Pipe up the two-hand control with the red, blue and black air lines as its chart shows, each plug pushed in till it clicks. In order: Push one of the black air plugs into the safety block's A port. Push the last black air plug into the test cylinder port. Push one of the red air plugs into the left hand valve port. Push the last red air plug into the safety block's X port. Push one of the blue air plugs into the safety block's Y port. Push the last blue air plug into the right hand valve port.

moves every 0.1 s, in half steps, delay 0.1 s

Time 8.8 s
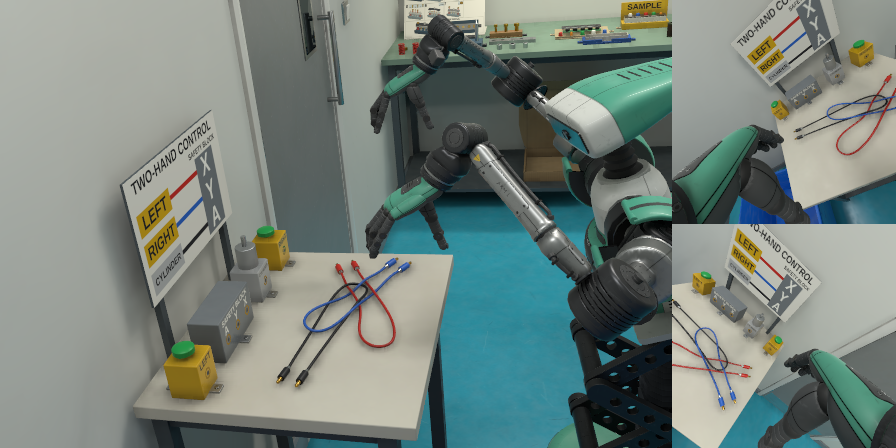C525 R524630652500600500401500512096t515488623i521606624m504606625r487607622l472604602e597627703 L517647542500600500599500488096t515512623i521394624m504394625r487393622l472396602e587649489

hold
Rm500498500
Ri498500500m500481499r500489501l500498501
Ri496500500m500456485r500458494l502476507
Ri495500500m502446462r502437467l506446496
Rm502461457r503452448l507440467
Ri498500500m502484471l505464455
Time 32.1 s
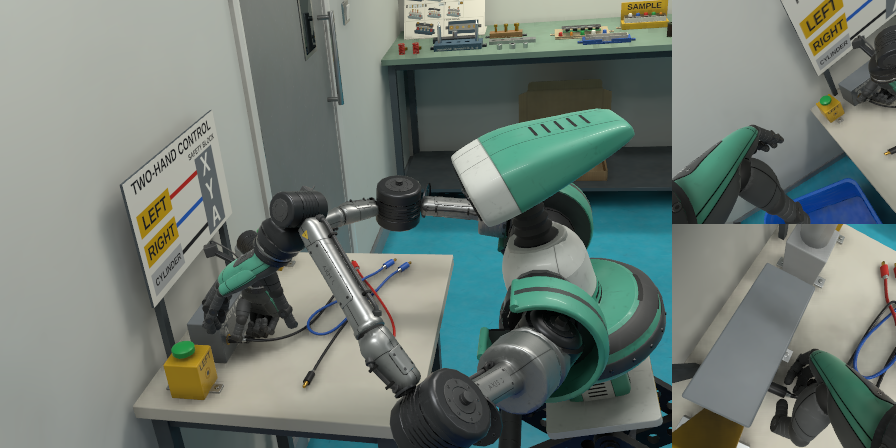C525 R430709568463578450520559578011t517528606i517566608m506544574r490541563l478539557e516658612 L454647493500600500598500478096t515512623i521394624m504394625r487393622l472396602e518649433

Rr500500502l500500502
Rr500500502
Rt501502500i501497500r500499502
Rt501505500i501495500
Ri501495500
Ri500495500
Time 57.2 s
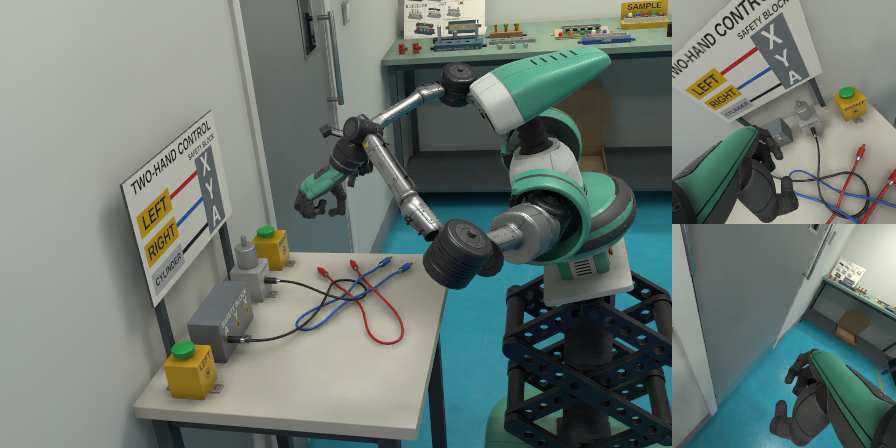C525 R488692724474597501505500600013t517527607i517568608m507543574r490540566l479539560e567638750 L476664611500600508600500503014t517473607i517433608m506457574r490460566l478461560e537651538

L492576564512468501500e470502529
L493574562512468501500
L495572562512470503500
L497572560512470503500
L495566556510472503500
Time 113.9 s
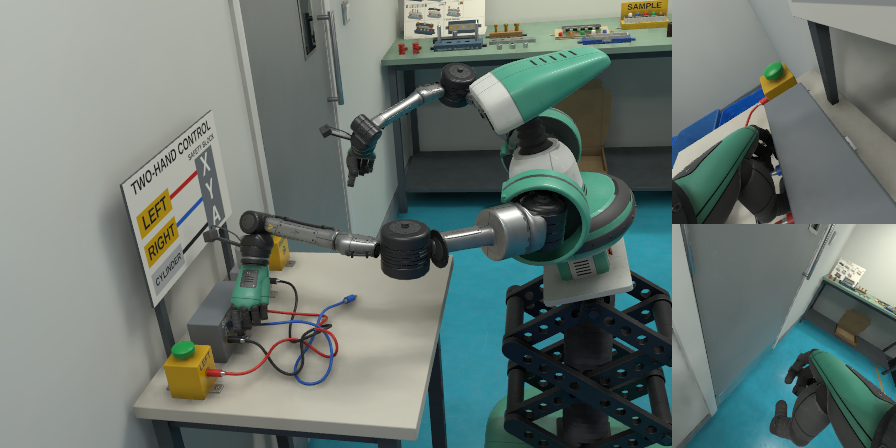C525 R488692724474597501505501600013t517527607i517568608m507543574r490540566l479539560e567639750 L431707583491599511516490598015t515474607i517432608m506457568r490459559l478459553e516662567

L516472500500512502500i500501500m500500504
L520470502500518502500m500500503r500500504l500500502
L525474507500526502500i500501500r500500502
L529478509500532502500
L533482512500536502500l500500502
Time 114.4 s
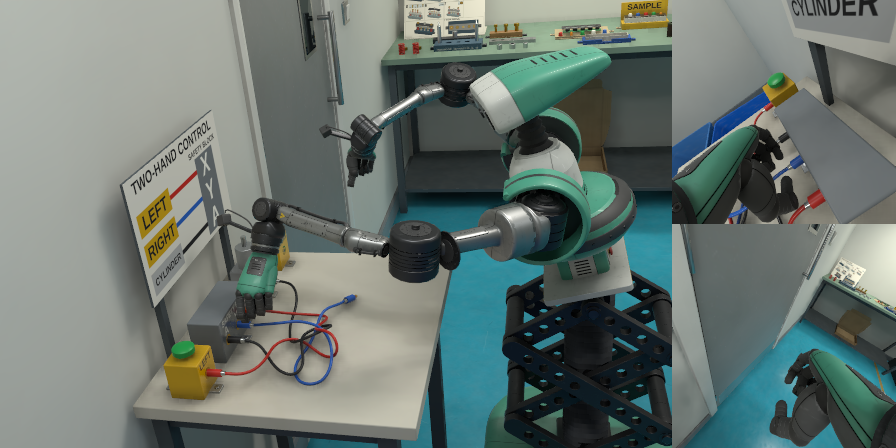C525 R488692724474597501505501600013t517527607i517568608m507543574r490540566l479539560e567639750 L436700584491599512532491594013t517473606i517433608m506457574r490460566l478460558e520659559

L535484512500536504500
L535484512500538504500
L535484512500538504500l501501501e531496455
L535484514502538502500e533496458
L535486514502538502500e531498463
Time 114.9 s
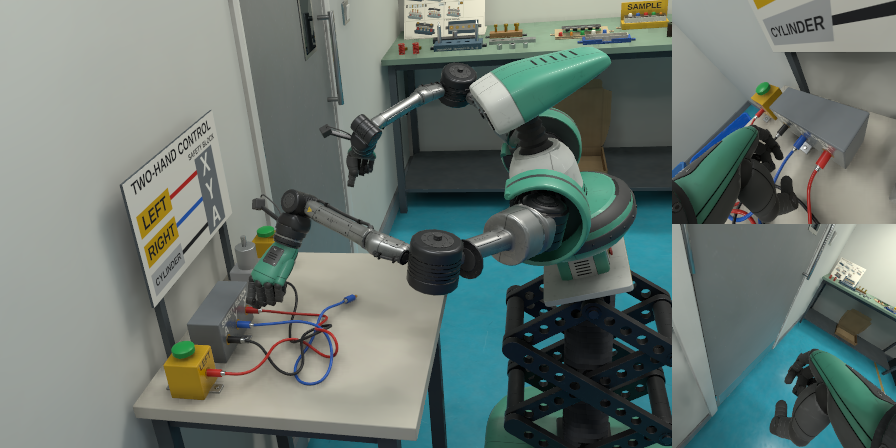C525 R488692724474597501505501600013t517527607i517568608m507543574r490540566l479539560e567639750 L445696588492599515563493578013t517473606i517433608m506457574r490460566l479461560e528658546

L535484514502538504500
L537488512502536504500
L535490512502536502500
L533490512502538502500
L535494514502538502500
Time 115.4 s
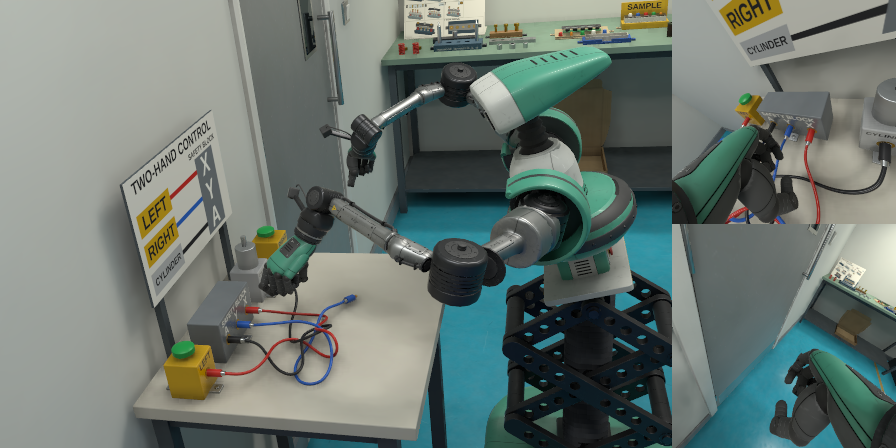C525 R488692724474597501505501600013t517527607i517568608m507543574r490540566l479539560e567639750 L454693592495598518586495551013t517473606i517433608m506457574r490460566l479461560e537659537

L535498514502538502500
L535500514502538502500
L535504512504538502500
L537506514504538502500
L537506514504538502500
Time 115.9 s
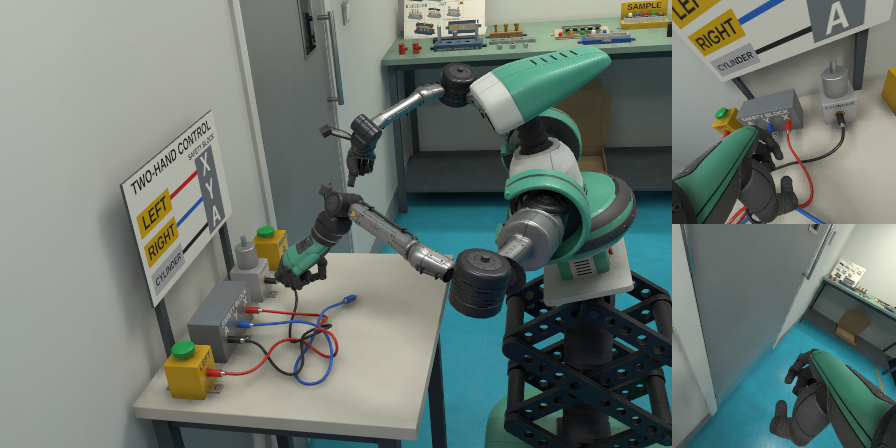C525 R488692724474597501505501600013t517527607i517568608m507543574r490540566l479539560e567639750 L464694596500598521598496518013t517473606i517433608m506457574r490460566l479461560e545662530

L537506514504536500500
L535508514504536500500
L535508514504538500500
L535506514504538500500
L535506514504536502500
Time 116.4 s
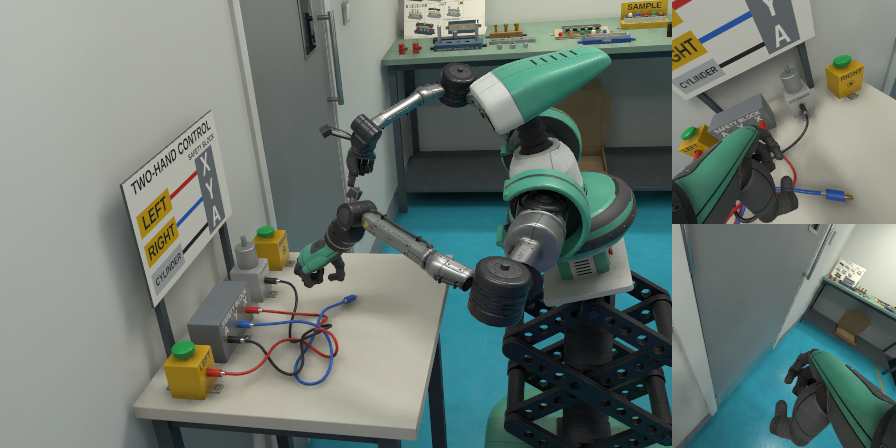C525 R488692724474597501505501600013t517527607i517568608m507543574r490540566l479539560e567639750 L473696600506597523599498483013t517473606i517433608m506457574r490460566l479461560e553664526

L533506514504534502500
L527504511502530500500
L521504511502524498500
L515502506502516498500
L510502503502510500500
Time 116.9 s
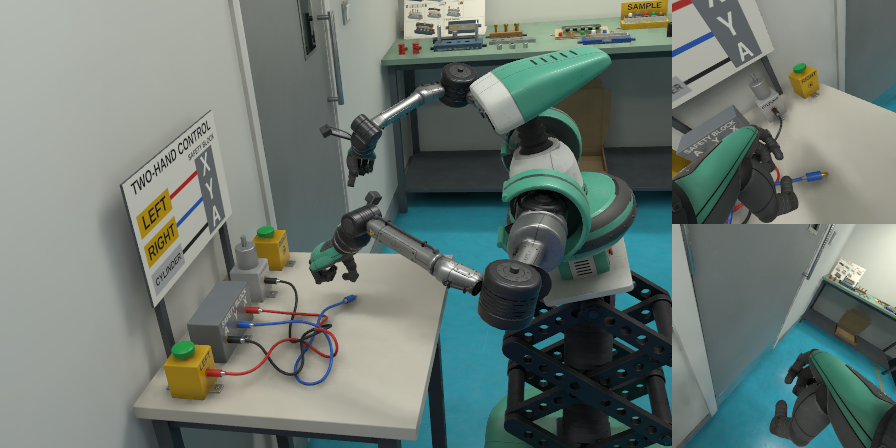C525 R488692724474597501505501600013t517527607i517568608m507543574r490540566l479539560e567639750 L481697604512597522590499457013t517473606i517433608m506457574r490460566l479461560e557665524

hold
L502500500
hold
hold
L502502504494502501500
L503504506489504505500
